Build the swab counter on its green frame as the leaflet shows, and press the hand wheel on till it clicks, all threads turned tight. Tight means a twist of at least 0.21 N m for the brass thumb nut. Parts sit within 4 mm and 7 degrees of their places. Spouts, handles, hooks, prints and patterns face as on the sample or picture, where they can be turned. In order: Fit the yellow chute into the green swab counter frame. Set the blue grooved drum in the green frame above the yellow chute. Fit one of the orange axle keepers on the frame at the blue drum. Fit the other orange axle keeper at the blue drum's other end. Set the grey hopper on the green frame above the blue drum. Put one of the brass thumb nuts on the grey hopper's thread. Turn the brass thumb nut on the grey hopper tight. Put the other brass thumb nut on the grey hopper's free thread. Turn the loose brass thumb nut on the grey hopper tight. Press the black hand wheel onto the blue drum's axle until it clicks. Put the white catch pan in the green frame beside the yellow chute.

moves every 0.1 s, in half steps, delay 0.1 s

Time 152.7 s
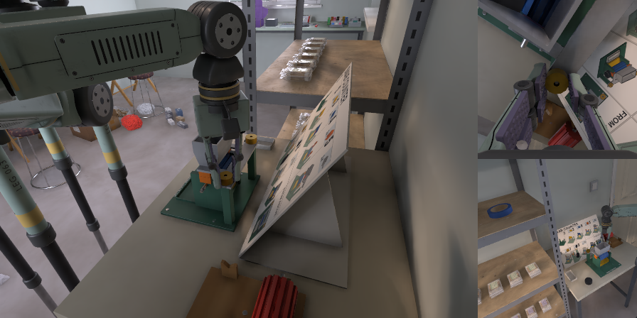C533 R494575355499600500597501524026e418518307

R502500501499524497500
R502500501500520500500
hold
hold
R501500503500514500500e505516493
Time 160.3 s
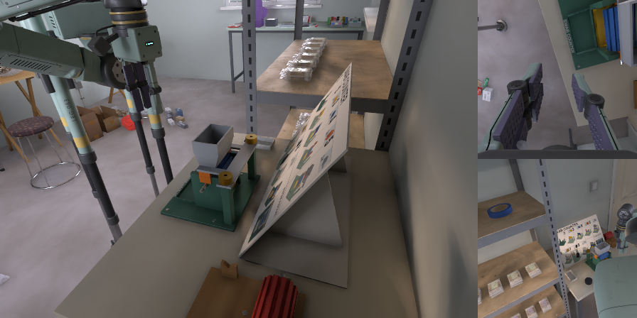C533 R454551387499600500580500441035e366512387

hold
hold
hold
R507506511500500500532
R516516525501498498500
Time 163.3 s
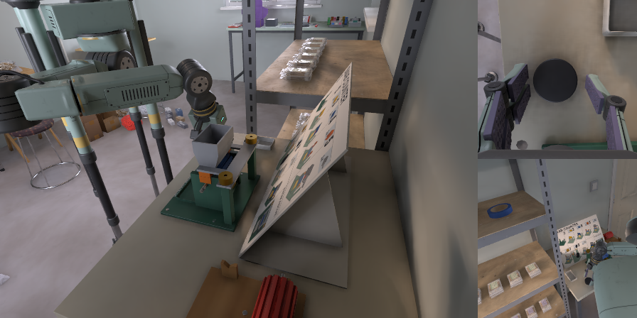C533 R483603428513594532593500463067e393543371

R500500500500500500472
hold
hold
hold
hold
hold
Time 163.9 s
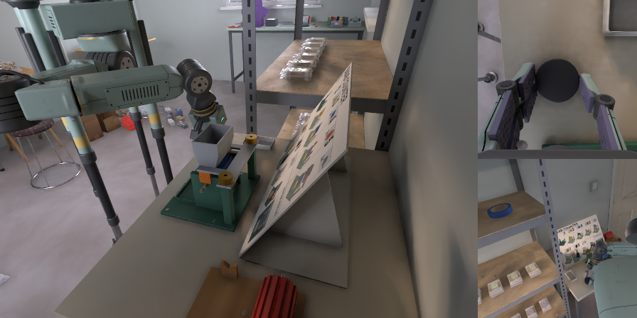C533 R483603428513594532593500463051e393543371

hold
hold
hold
hold
R492486499
R483470500501502503500
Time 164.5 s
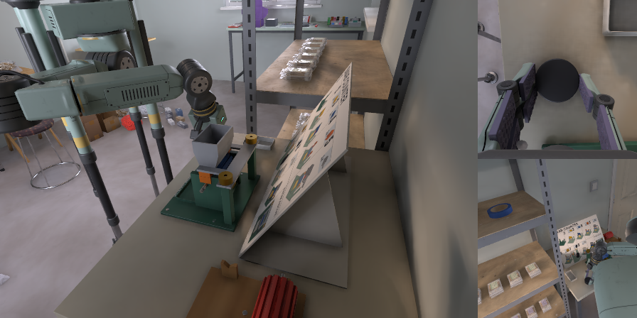C533 R483603428513594532593500463050e393543371

R468444495505510510500
R454428487508520520500
R446426474515532529500
R444436460521540535500
R446450444527542536500e450492516
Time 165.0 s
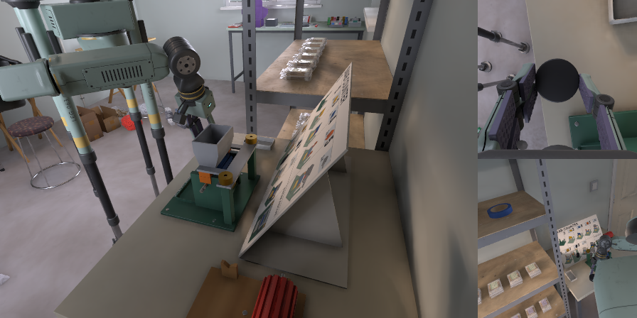C533 R473589426506593536586513451050e384534373

R450464433530542534500e450504514
R453478423533544533500e455512513
R459488419535544532500
R466494413538544529500
R475496412538542524500e482492508
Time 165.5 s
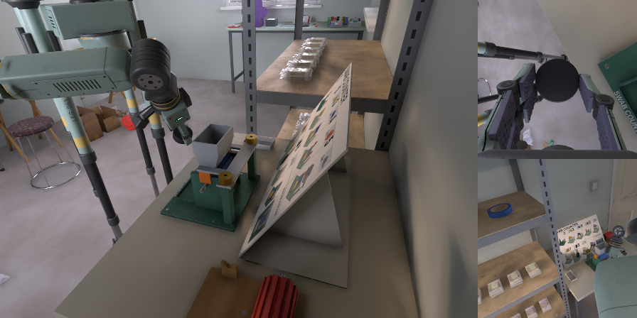C533 R461580408498580560552552432050e372535377

R482496408539544523500e492488505
R491494407540544519500e501484503
R498494406543544516500e510504495
R506494408543542511500e518508492
R515494407544544508500e521522489
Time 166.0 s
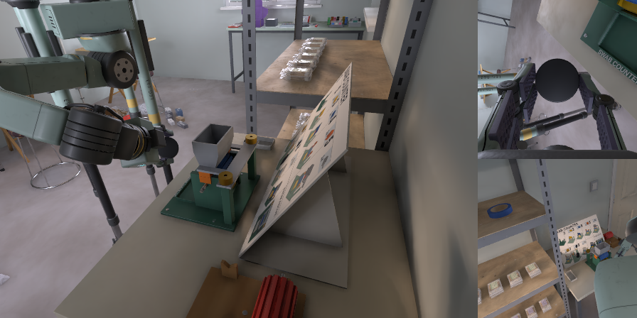C533 R457579387512557582518580442050e370534378

R521496408544544503500e520546486
R527500408545544499500e517564487
R534506412544544497500
R541518423541540494500
R547532434535536491500
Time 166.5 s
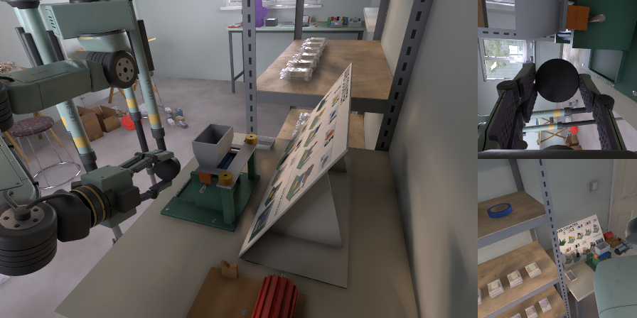C533 R461578362544522587498597476050e376546374

R554550456526526492500
R556558482514516497500
R543544505
R526524516502504501500
R512508515500502500500
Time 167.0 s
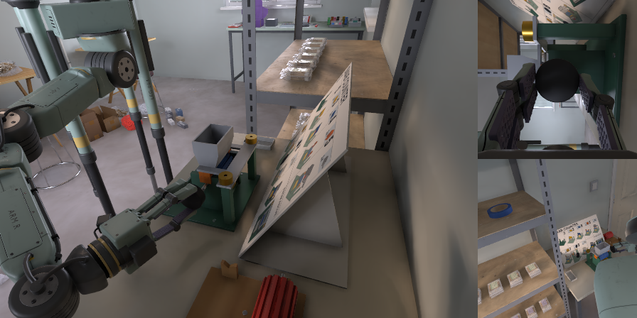C533 R473588350564500577500600500050e384562373

hold
hold
hold
R502498501
R504500501
R504500506
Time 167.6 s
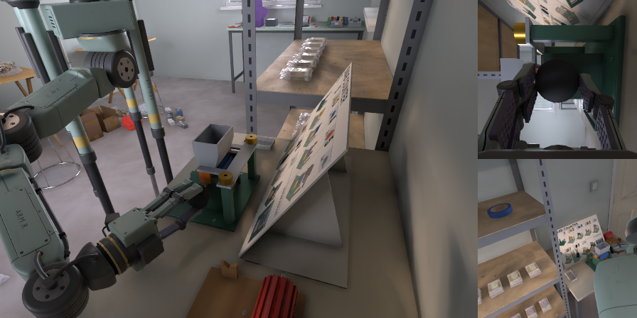C533 R476590352565500576500600500050e383562373

R505500510
R505500517
R506500519
R507500522
R506500519
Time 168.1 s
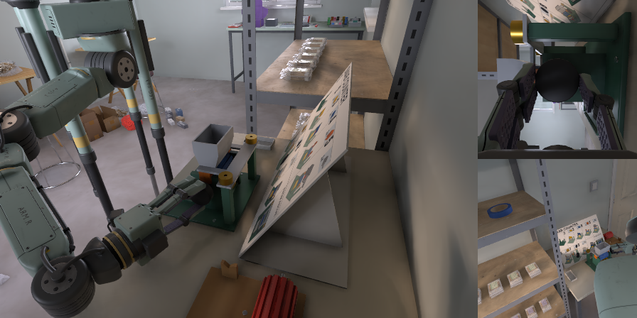C533 R477590355565500576500600500050e381562374

R505500510
hold
hold
R502498505
R500498500
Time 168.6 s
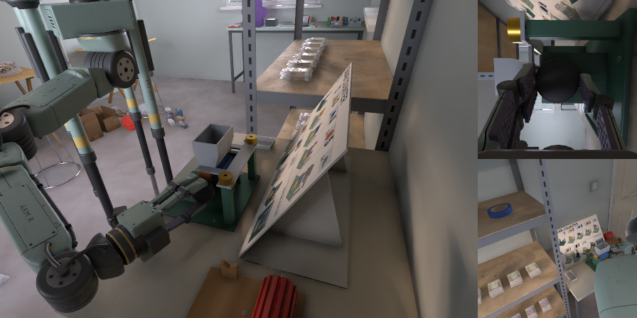C533 R477590357565500576500600500050e380562374

R499498496
R499500491
hold
R498500495
hold
